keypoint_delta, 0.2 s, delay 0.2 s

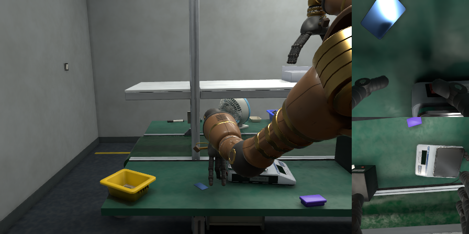R 497 9 984, 0 100 0, -100 0 4, 126, tips 0 -75 145, 23 74 147, 0 74 147, -23 74 147. L 171 454 985, 13 99 -4, 30 0 96, 55, tips 0 37 134, 23 -102 129, 0 -36 135, -23 -100 131. Camera 495, 0 21 98, 100 2 0

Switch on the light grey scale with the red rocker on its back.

R500500500500499499500499499 L510500496501501504499501496t500500500i500500500m500500500r500496496
